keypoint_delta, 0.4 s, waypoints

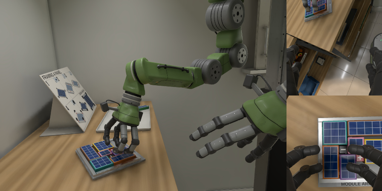R -102 302 580, -35 91 -21, -52 0 85, 45, tips 18 -31 131, 18 30 130, -18 29 131, -18 -29 130. L 160 212 393, -53 74 41, 83 36 42, 126, tips 18 74 147, 18 -74 147, -18 -74 147, -18 74 147. Base. Camera 350, -1 23 97, 100 5 0

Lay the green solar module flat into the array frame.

R453473652496500503502500496t500502500i500499500m500500500r500501500 L500500501 B500500500
